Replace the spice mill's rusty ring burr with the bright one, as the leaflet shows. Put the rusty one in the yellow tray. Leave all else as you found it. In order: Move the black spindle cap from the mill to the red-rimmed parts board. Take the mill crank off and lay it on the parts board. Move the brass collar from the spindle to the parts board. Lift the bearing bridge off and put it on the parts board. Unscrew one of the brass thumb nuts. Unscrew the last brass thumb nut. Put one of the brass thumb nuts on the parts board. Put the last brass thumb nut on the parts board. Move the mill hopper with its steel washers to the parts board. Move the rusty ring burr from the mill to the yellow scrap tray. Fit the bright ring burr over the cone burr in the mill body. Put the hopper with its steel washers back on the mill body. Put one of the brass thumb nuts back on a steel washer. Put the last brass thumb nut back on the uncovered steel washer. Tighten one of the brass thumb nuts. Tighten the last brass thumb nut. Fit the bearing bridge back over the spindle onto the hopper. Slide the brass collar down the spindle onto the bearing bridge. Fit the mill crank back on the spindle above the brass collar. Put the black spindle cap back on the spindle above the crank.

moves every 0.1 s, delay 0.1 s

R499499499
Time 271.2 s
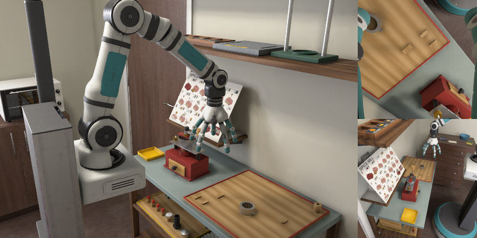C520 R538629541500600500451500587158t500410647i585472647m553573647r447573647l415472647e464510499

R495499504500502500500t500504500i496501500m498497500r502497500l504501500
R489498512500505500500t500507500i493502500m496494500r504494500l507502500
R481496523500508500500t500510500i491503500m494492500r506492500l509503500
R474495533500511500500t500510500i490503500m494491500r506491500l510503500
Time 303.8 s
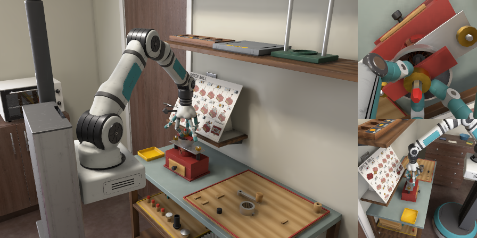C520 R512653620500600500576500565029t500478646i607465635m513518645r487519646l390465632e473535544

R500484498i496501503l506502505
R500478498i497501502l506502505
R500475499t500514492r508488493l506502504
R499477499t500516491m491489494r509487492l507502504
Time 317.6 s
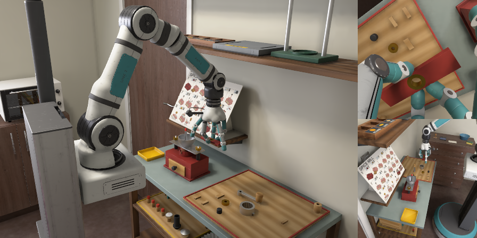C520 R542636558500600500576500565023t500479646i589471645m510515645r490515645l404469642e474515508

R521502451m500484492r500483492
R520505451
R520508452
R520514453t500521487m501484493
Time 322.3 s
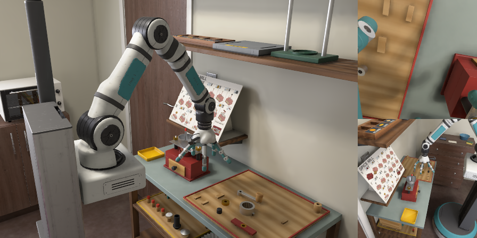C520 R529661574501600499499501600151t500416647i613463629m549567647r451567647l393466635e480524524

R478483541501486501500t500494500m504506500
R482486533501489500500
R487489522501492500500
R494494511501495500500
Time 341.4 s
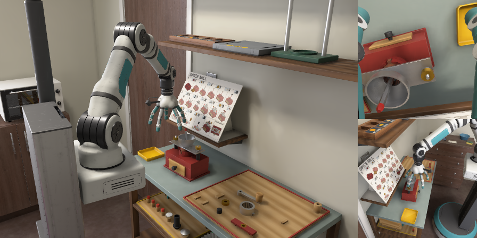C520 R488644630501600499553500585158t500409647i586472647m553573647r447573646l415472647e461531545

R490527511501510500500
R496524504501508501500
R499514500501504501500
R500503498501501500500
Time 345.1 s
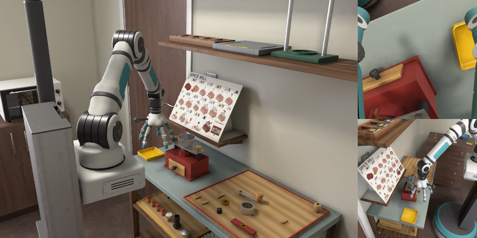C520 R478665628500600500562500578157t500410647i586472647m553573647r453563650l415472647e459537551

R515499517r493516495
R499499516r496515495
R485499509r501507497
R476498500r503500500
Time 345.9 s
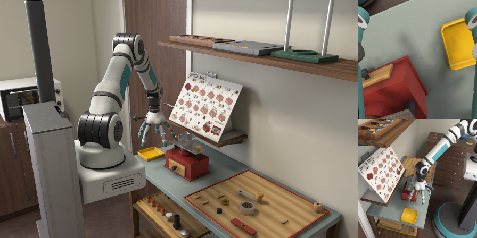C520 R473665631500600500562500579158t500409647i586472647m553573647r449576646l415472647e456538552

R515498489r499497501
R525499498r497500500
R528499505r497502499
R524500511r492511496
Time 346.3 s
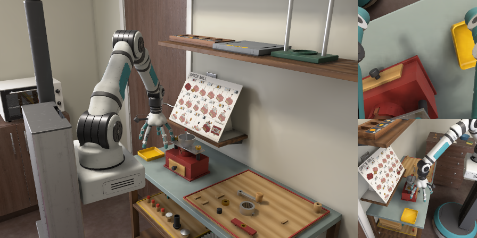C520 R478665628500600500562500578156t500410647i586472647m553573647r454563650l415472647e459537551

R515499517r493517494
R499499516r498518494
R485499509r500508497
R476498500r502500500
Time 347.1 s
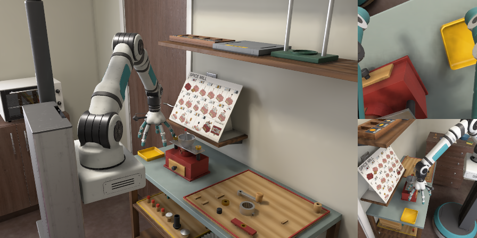C520 R473665633500600500561499579158t500409647i586472647m553573647r449580644l415472647e457539553

R515498489r500497501
R524499497r498500500
R527500505
R524500512r493511496
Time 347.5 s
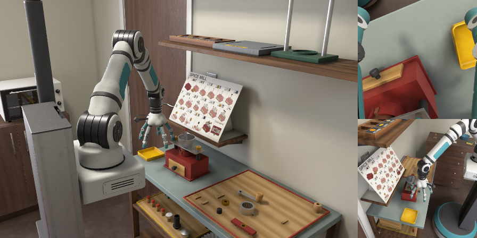C520 R478665628500600500562500578157t500410647i586472647m553573647r453563650l415472647e459537551

R517499516r494516494
R507498512r497515494
Rr501507497
Rr502500500
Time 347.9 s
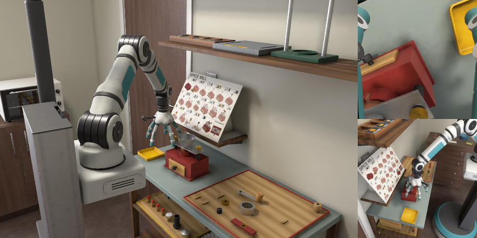C520 R485665633500600500563500578158t500410647i586472647m553573647r444574646l415472647e462541554

Rr503498502
R499499499
R492500503r501498501
R484499505
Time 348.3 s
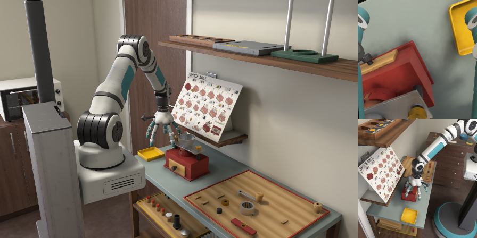C520 R484665633500600500562500578158t500409647i586472647m553573647r447574646l415472647e462542554

R476498500
R472498492
R475499485r504491504
R484499480r504488505
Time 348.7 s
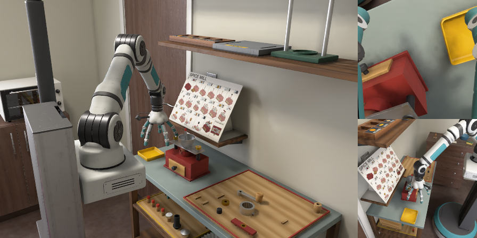C520 R476665634500600500562499579158t500409647i586472647m553573647r446582643l415472647e458540554

R501499482r499490504
R515499489r499498501
R524500498r498501500
R527499505
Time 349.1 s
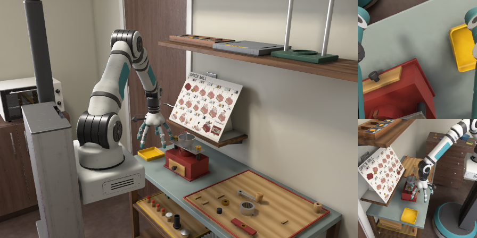C520 R475665628500600500562500578158t500410647i586472647m553573647r448570648l415472647e458537551

R523499511r496510496
R515499516r496513495
R499499516r498513495
R485499510r501508497
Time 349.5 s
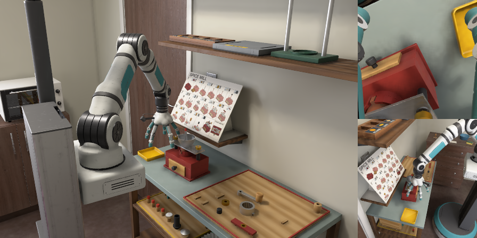C520 R484665632500600500563500578158t500410647i586472647m553573647r445570647l415472647e462541553

R476498500r502501500
R472497492r504497502
R476498485r505491505
R484499480r505488506
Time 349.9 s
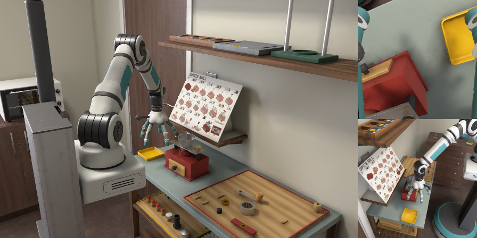C520 R476665634500600500562500579158t500409647i586472647m553573647r445584642l415472647e458540554

R500499482r503490504
R515499489r499497501
R525500498
R528499505r497501499
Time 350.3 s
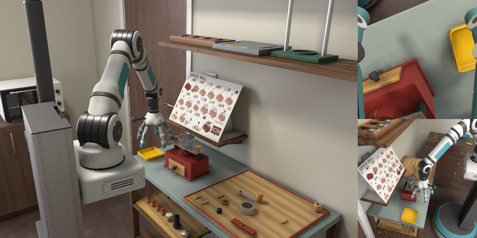C520 R475665628500600500562500578158t500410647i586472647m553573647r450572647l415472647e458536551

R523499512r494510496
R515499517r494515495
R499499516r496514495
R485499510r501508498
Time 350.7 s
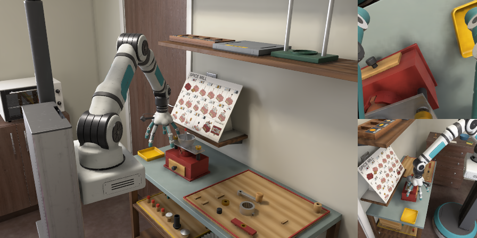C520 R484665632500600500563500578158t500410647i586472647m553573647r445570647l415472647e462541553

R476498500r503501500
R472497492r505497502
R476498485r506491505
R484499480r505488506
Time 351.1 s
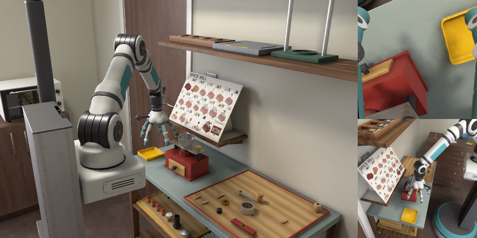C520 R474665633500600500562500579158t500409647i586472647m553573647r447582643l415472647e457539553

R501499483r502491504
R515499490r499497501
R524500497r498500499
R527499504
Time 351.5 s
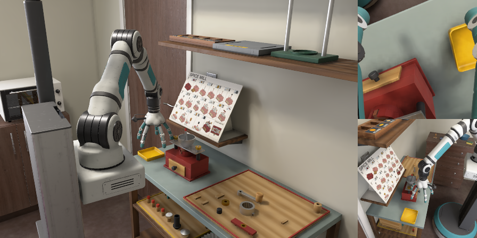C520 R476665628500600500562500578158t500410647i586472647m553573647r452568649l415472647e459537551

R524499511r492510496
R516500517r493516494
R500499517r495517494
R485499510r500510496
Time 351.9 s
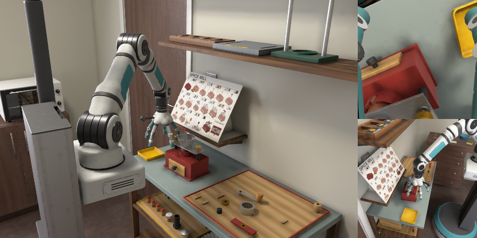C520 R484665632500600500563500578158t500410647i586472647m553573647r445569647l415472647e462540553

R475498500r502501500
R472497492r504497502
R476498485r505490506
R485500480r505487507
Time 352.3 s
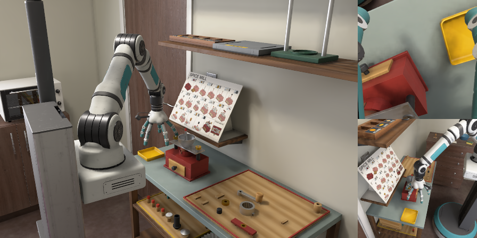C520 R476664634500600500562499579158t500409647i586472647m553573647r445584641l415472647e458540554

R501500482r503489505
R515498490r500497501
R524499498r498500499
R527499505
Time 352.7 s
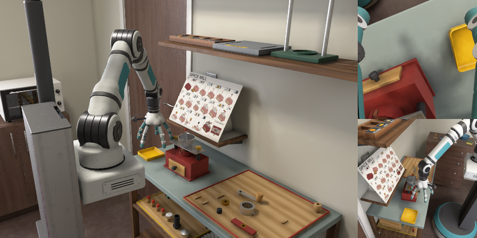C520 R475664628500600500562500578158t500410647i586472647m553573647r450571648l415472647e458536551

R524500511r493510496
R515499516r493516494
R500498516r498518494
R486499510r500510496
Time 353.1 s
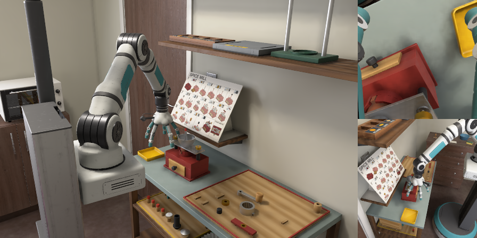C520 R484664632500600500563500578158t500410647i586472647m553573647r444569647l415472647e462540553

R475499500r502501500
R472498492r503496502
R476498485r504490505
R485499481r505487507
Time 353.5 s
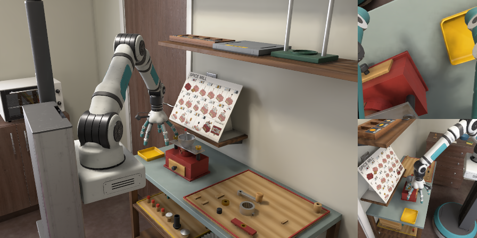C520 R476664634500600500562499579158t500409647i586472647m553573647r445584641l415472647e458540554

R501499483r502490504
R515499489r500497501
R524500497r498500499
R527499505
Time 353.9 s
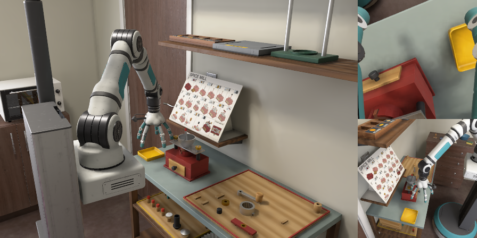C520 R476664628500600500562500578158t500410647i586472647m553573647r452568649l415472647e459537551

R523499512r494510496
R516499516r495514496
R506499510r499509497
Rr501503499
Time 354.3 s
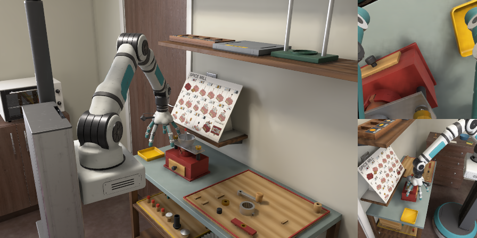C520 R484664632500600500563500578158t500410647i586472647m553573647r445572646l415472647e462540553

R499498498r502499501
Rr503498501
R500497499t500502500i498501500m499498500r503497501l501501500
R500488499t500506500i495502500m497496500r504494501l505502500
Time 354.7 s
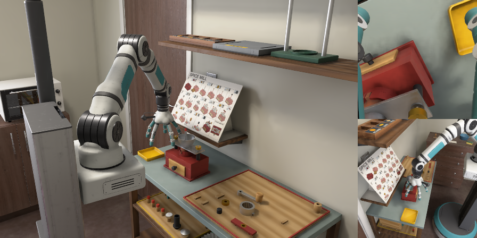C520 R485664633500600500562500578158t500409647i586472647m553573647r446574646l415472647e462541554

R498476498500499500500t500509500i492503500m495493500r505493500l508503500
R489469491500495500500t500510500i491503500m494492500r506492500l510503500
R480467484500491500500t500509500i490503500m494491500r506491500l510503500
R475465480500488500500t500507500i490503500m494491500r506491500l510503500
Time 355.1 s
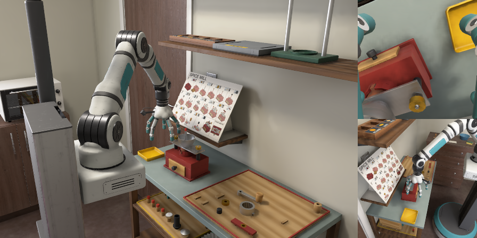C520 R482654631500600500558500581144t500420647i576476647m547565647r453565647l424476647e459533547

R477465481500485500500t500506500i489503500m494492500r506491500l509503500
R490469488500483500500t500506500i489503500m494492500r507491500l510503500
R506476497499483500500t500506500i489504500m494492500r507491500l509503500
R524485508499483500500t500507500i489504500m494491500r507491500l510503500
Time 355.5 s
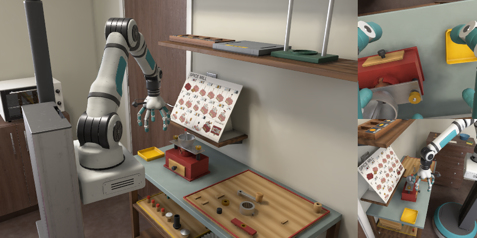C520 R475641625500600501540499591124t500427647i565479647m541556647r459556647l434479647e455525539

R536492517499483500500t500508500i489504500m494491500r507491500l510503500
R541499519500484500500t500508500i489504500m494491500r507491500l510503500
R539505519500484500500t500509500i489504500m493491500r507490500l510503500
R533515516500485500500t500509500i489504500m493491500r507490500l511503500
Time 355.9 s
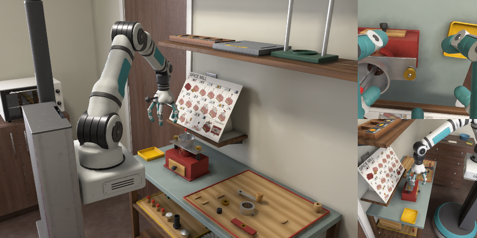C520 R488638631500600500516500599102t500436647i552483647m534546647r468545647l445482647e461530543

R525524511500487500500t500509500i488503500m493490500r507490500l511504500
R514527506501490500500t500509500i488503500m493490500r507490500l512504500
R505523502501493499500t500509499i488504499m493490499r507490499l512504499
R501513499501496499500t500510499i488504499m493490499r507490499l512504499
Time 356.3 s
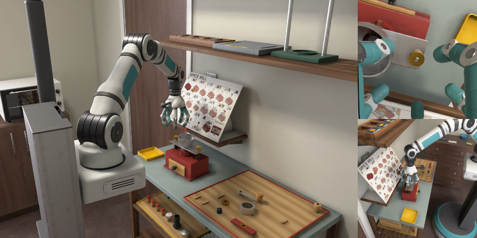C520 R500648637499600499494501600073t500449647i538487647m525534647r477533647l459487647e468541552

Rt500511500i493502500m493490500r506491500l512504500
Rt500512500i496501500m497496500r503496500l505502500
Rt500511500i496501500m497496500r502497500l505502500
Rt500511500l503501500
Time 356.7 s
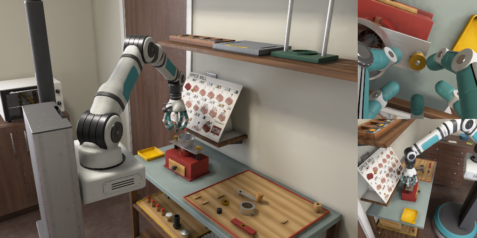C520 R500651637500600500492500600051t500460647i529490647m518525647r482524647l470490647e468541552

Rt500502499i496502498m497496498r503496498l506502498
Rt500508497i486505494m490487494r509488494l515505494
Rt500502500i500500501m499499500r500500501l501500500
Rt500503501r498502502
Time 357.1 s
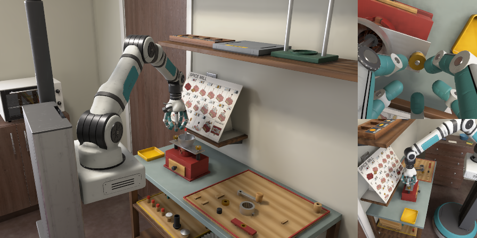C520 R500651637500600500492500600038t500468646i524492645m515520645r485520645l476493645e468541552

Rt500499502i506498503m504505503r496505503l494498503
Rt500506497i492503496m496494496r505493496l507502496
Rt500501500i501500500m501502500r499501500l498499500
hold
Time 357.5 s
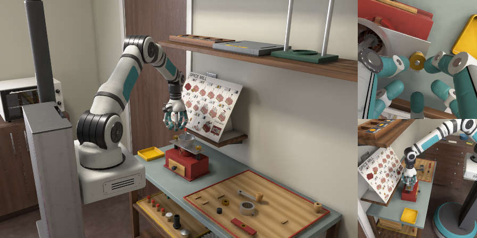C520 R500651637500600500492500600036t500472646i524492646m515520646r485520646l476492646e468541552

Rt500498502
hold
Rm501501501
hold
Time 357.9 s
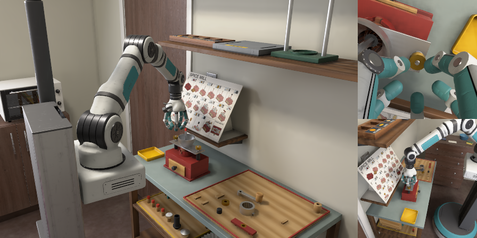C520 R500651637500600500492500600039t500472647i526492646m516523646r484522646l474491646e468541552

hold
R499507498
R499515498
R500520499
R500520499
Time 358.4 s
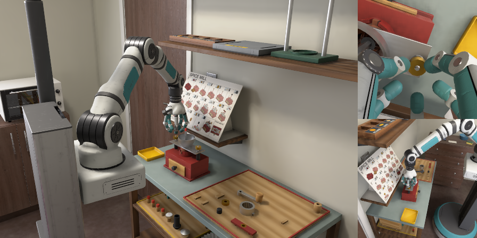C520 R500657637500600500492500600039t500472647i526492646m516523647r484522646l474491646e469544554

R500516498
R500510499
R499507498
R499506498
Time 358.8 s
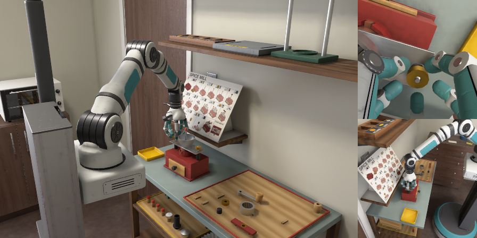C520 R500662637500600500492500600039t500472647i526492646m516523647r484522646l474491646e469546555

hold
R500500499
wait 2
Rt500502500i499500500m499499500r501499500l501500500
Rt500505500i496501500m497496500r503497500l504501500
Rt500505500
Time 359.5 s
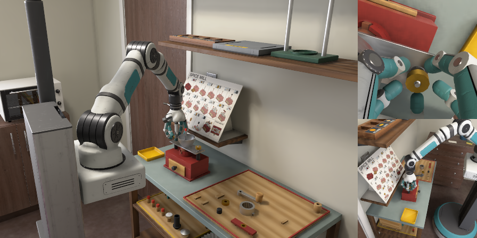C520 R500664637500600500492500600039t500473647i526492646m516523647r484522646l474491646e469547556

Rt500505500i496501500m497496500r503497500l504502500
Rt500504500i496501500m497496500r503496500l504502500
Ri496501500l504502500
Rt500503499i497501499m498497499r502497499l503501499
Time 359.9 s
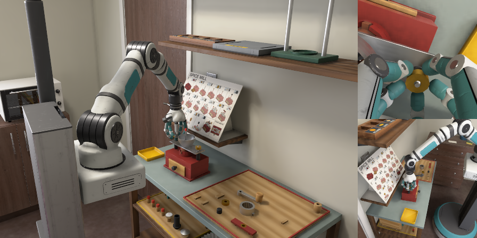C520 R500664637500600500492500600027t500479647i521493647m513518647r487518647l479493646e469547556

Rt500508496i490503495m494491494r506492495l509503495
R500498499t500513493i484505490m490486490r510486490l515505491
R500494499i485505491
R499489498t500512493i484505491m490487491r510486491l514505492
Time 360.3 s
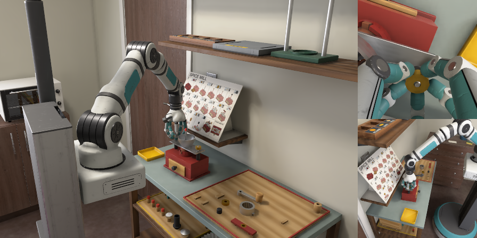C520 R500664637500600500492500600023t500480646i519494645m511516645r489516645l481494645e469547556

R499481498t500513492i483505490m490486490r510485490l516505491
R499476499t500514492
R500476499i482505490m490485490l516506491
R500480499
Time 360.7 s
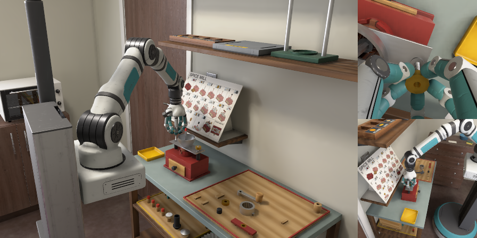C520 R500654638500600500492500600023t500481646i519495645m511516645r489516645l482494645e468543553

R500489498
hold
hold
R500487497
